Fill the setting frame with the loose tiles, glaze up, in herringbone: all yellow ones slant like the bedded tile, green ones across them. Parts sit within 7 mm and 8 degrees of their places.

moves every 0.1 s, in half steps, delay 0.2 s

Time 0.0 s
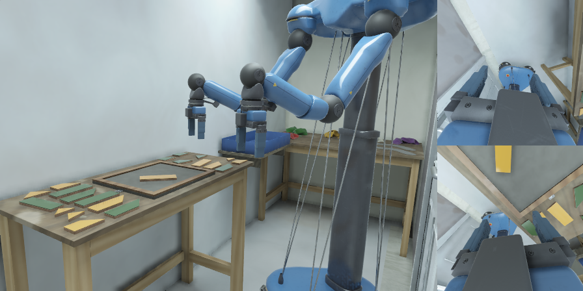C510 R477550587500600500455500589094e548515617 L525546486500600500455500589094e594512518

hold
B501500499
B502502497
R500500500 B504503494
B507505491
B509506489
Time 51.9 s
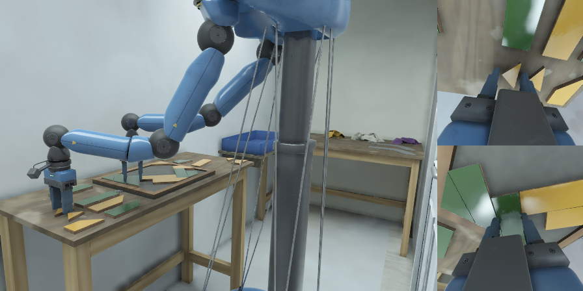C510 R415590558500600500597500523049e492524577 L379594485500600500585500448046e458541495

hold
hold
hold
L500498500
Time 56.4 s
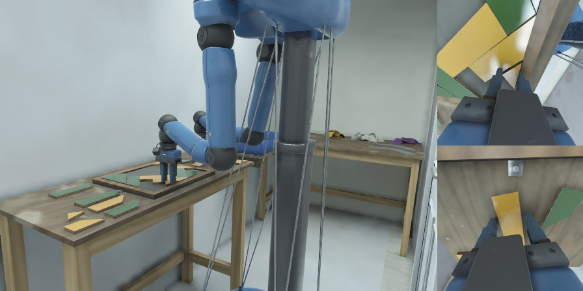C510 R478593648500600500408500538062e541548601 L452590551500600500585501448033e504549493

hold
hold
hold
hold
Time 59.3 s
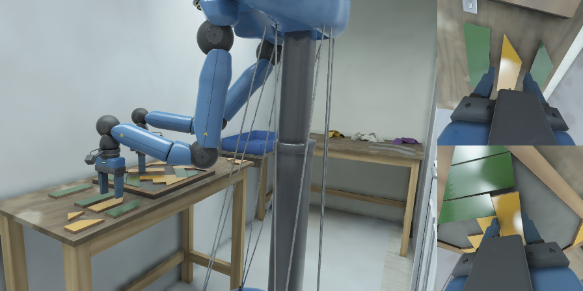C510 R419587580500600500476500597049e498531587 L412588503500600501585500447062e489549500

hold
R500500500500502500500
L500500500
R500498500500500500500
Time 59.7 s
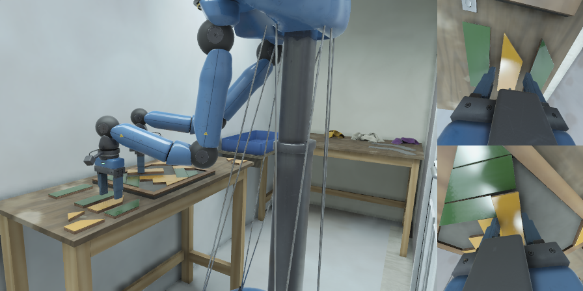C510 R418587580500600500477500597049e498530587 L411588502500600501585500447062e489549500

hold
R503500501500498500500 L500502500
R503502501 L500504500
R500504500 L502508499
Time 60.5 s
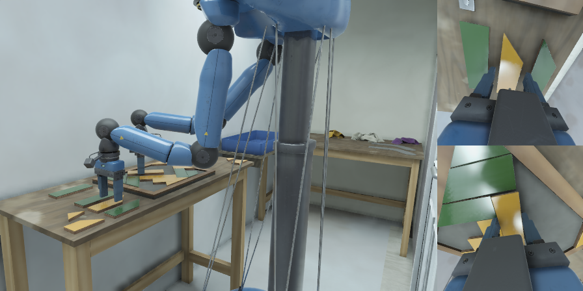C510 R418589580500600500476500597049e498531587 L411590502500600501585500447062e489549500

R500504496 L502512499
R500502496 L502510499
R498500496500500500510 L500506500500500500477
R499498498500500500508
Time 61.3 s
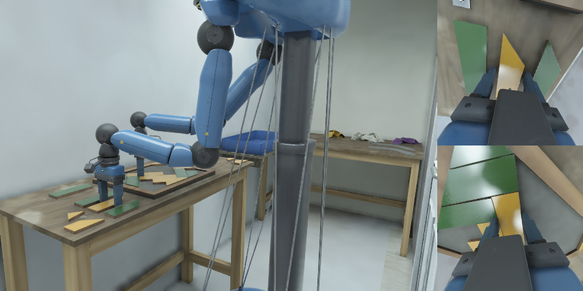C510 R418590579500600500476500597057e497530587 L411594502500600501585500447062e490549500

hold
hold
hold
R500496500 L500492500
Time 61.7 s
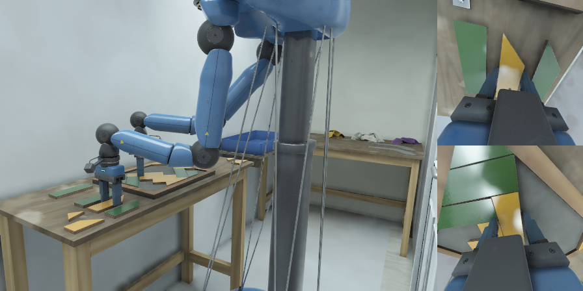C510 R418590579500600500476500597057e497530587 L411594502500600501585500447049e490550500

R501490502500498500505 L501484502
R505482511 L500472504500496500500
R511478523500496500500 L501464511498490501500
R519480544500492500500 L502464530498478501500
R529482564500486500500 L500468554500462500500
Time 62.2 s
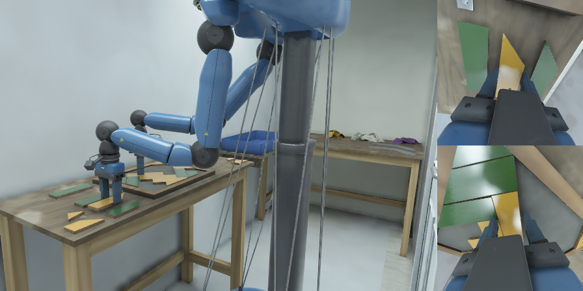C510 R418588580500600500475500597062e498530587 L411591503500600501585500448049e489549500

R537488580500484500500 L496478578500442500500
R539494588500482500500 L497490597502426499500
R538498591500482500500 L498496606502418499500
R540500590500482500500 L497498608500416500500
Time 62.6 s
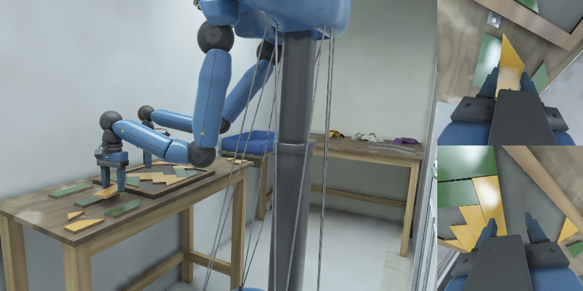C510 R424584593500600500467500594062e504535593 L411584514500600500597500475049e487549502

R540500590502482499500 L496498611501414502500
R540500592502480499500 L497498613503414501500
R541500593500480500500 L496500615502412499500
R540500594500482500500 L496500615500412500500
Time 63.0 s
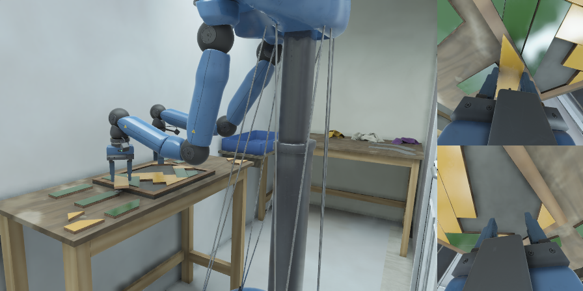C510 R433584613499600500454500589062e510539600 L410584538499600499593501537049e481548507

R540500594502482499500 L496498615500412500500
R540502592502482499500 L496500614503412501500
R540506590500482500500 L496504611503414501500
R537508584500482500500 L497506604500418500500
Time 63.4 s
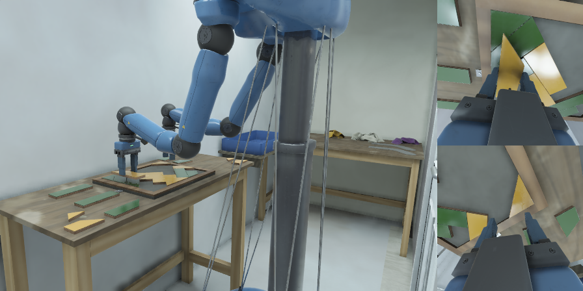C510 R442584634500600500441500581062e515540606 L410584563500600499550501587049e473545518

R532510569502486499500 L498506586500432500500
R524512553502490499500 L497508566503450501500
R513510531500492500500 L497508539503468501500
R506508513 L499506516500484500500
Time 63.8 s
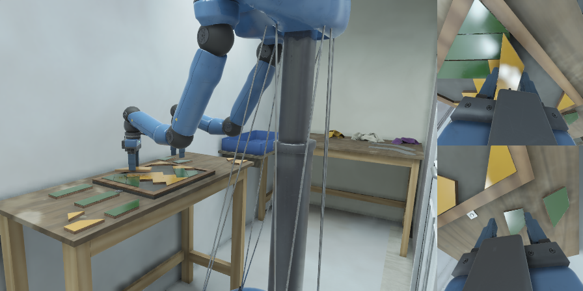C510 R450586652500600500431500573062e518540613 L409586585500600498492502600049e466538531

R504504503 L500502504500494500500
hold
hold
hold
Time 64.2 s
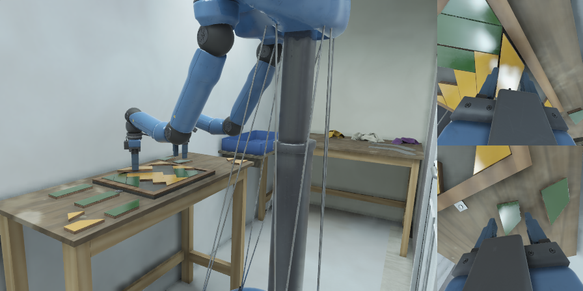C510 R452588657500600499429500570062e519540614 L409587591500600499476501597049e464536534

R500502500 L500500500500502500500
R500504500
R499508498 L500502500
R499512498 L500504500
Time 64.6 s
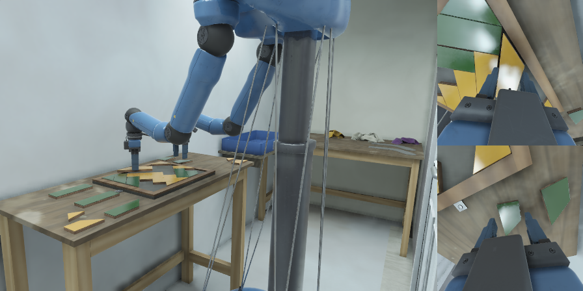C510 R452589657500600500429500570062e519540614 L409587591500600499477501597049e464536534

R502514499 L502508499
R502514499 L501508497
R500514500 L498508496
R500512500 L494506496
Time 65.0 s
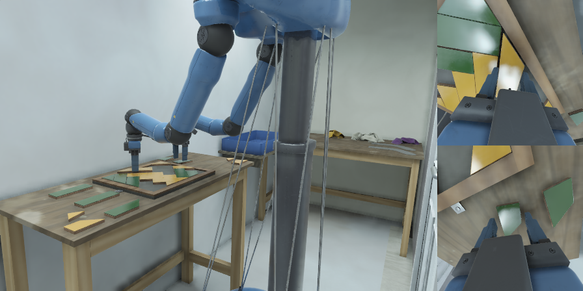C510 R452592657500600500429500570062e519540614 L409589591500600499477501597049e464537534

R500508500 L494502496
R500506500500502500477 L496500495500500500510
L498500496500500500508
hold
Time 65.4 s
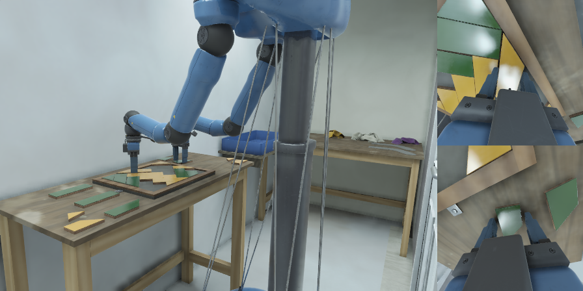C510 R452594657500600500429500570062e519540614 L408590590500600499477501597049e464536534

L500498500
hold
hold
hold
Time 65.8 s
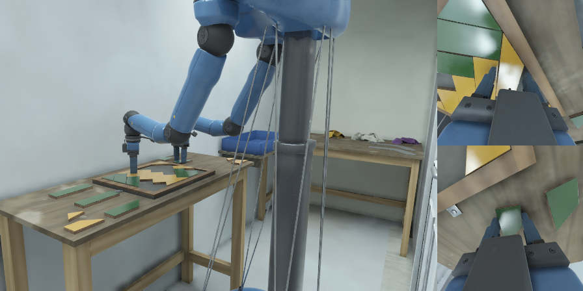C510 R452594657500600500429500571049e519540614 L408590590500600499477501597057e464536534

R500492500 L500494500
R501482497 L500488496500502500489
R500472496500502500500 L499484485500508500500
R500466487502506499500 L496480469500516500500
R498464465502518499500 L492478444500530500500
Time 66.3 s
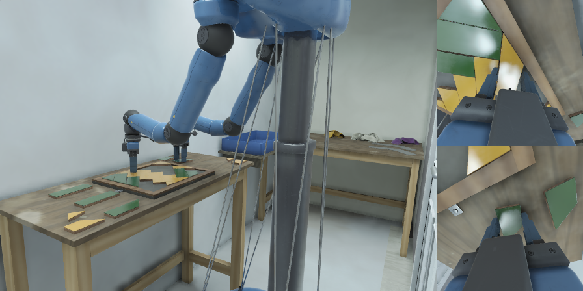C510 R452592657500600500429500571049e519540614 L408589590500600499478501598046e464536534

R498468441500530500500 L489482419500544500500
R494478414500546500500 L486490398500554500500
R494490392500558500500 L481494384500560500500
R494496378500564500500 L481498380500564500500
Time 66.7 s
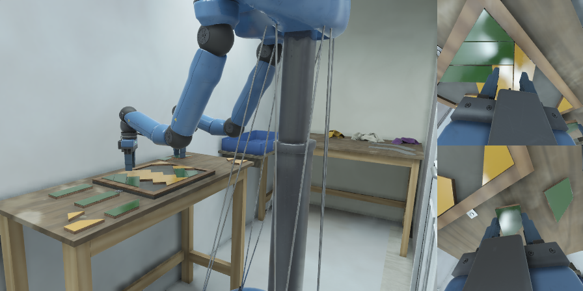C510 R451585650500600500439500580049e520541611 L406585578500600499500501600046e466540527

R494498374498568501500 L483500379500564500500
R492500375498570501500 L483500379498564501500
R492500375498570501500 L482500382498564501500
R493500372497570499500 L481500380497566499500
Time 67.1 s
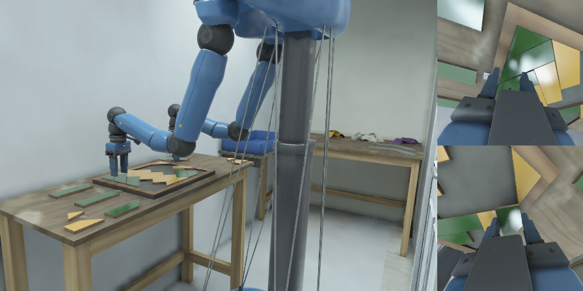C510 R450584624500600501483499599049e524544601 L402584552500600501546500589046e470544515

R493500372499570498500 L481500380498566501500
R493500372500570500500 L481500380500564500500
R491500373498568501500 L481500380498564501500
R491500373498568501500 L479500381498566501500
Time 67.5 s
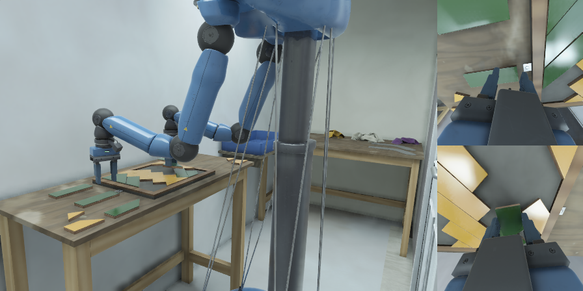C510 R448584596500600501535499594049e525545593 L398584526499600500582500557046e473546506

R491502373498570501500 L479502381498564501500
R491504377498568501500 L480506383500562500500
R492506384498562501500 L482510391500560500500
R494508405500552500500 L485512411498548501500
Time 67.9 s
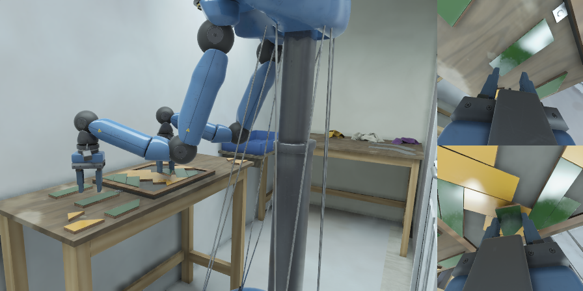C510 R446584568500600501578499563049e522544585 L394584499500600501599500511046e471546500

R494510429500538500500 L488512435498536501500
R498508459497524499500 L492510461498522501500
R498504483498512501500 L497506484498510501500
R498502496498504501500 L500504496
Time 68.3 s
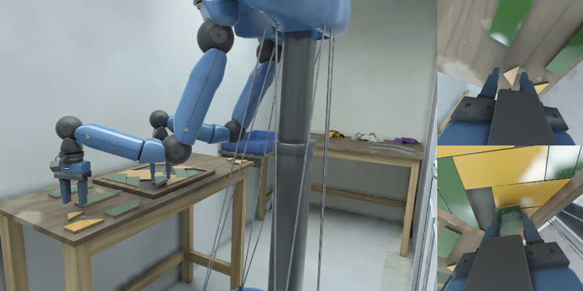C510 R445586547500600501596499528049e517541577 L391587480500600501597500474046e467545494

hold
L500500500
hold
hold
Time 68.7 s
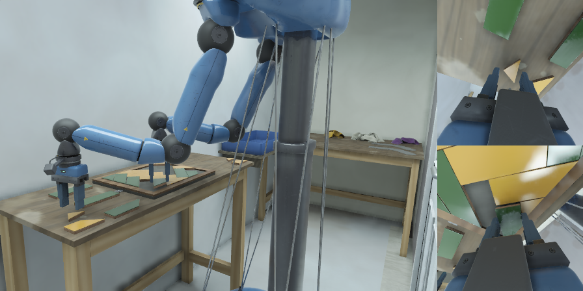C510 R445587545500600500597500523049e517540576 L390588477500600501595500470046e467544494

R502500499 L500502500
R502502499 L500504500
R500504500 L502508499
R500506500 L501510497
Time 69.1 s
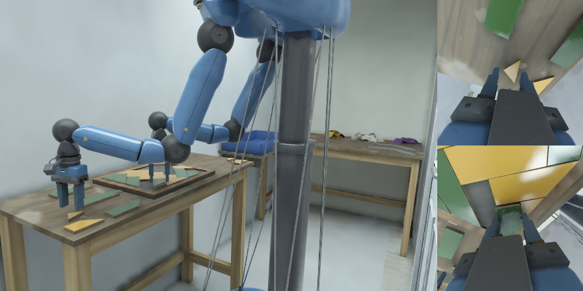C510 R445587544500600500597500523049e517541576 L390588477500600501595500470046e467544494

R500508500 L501514497
R500508500 L501514497
R500508500 L501514497
R502506499 L501512497500498500500
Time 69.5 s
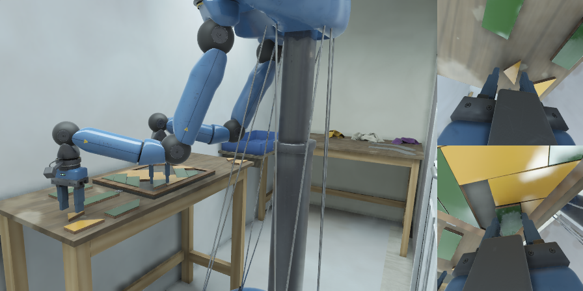C510 R445589544500600500597500523049e517541576 L390591477500600501595500470046e467544493

L500508500
L500506500
hold
hold
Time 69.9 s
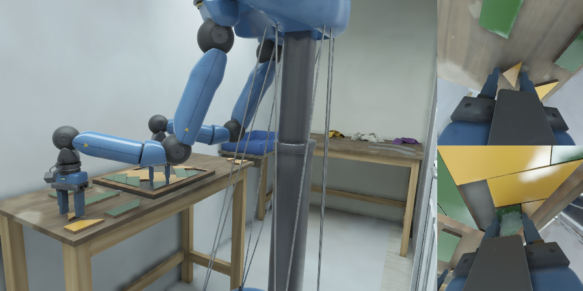C510 R445590544500600500597500523049e517541576 L390594476500600501596500471046e468545493

hold
R503500501500500500510 L501498502500500500477
R503500501500500500508
L500500500
hold
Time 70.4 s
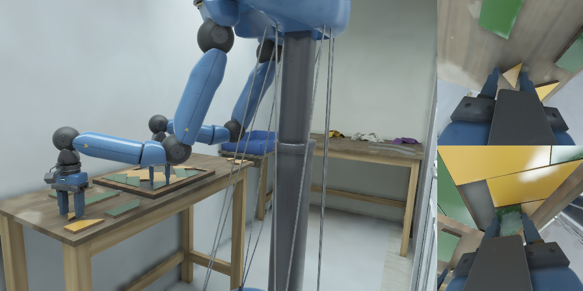C510 R445590544500600500597500523049e517541576 L390594477500600501596500471046e468545493

hold
hold
R500496500 L500494500
R498492501 L500488500
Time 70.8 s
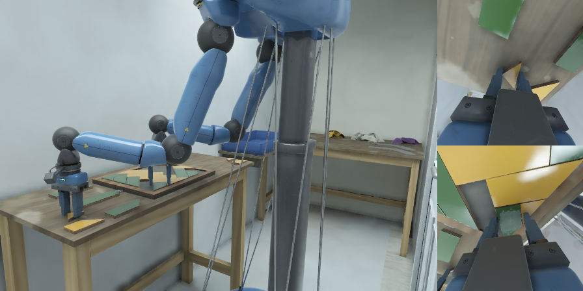C510 R445590544500600500597500523057e517541576 L390594476500600501596500471033e468545493

R497488508500502500505 L501478502
R499482521500504500500 L502468508500496500500
R497478544500506500500 L504464522500486500500
R491480569500510500500 L507466546500470500500
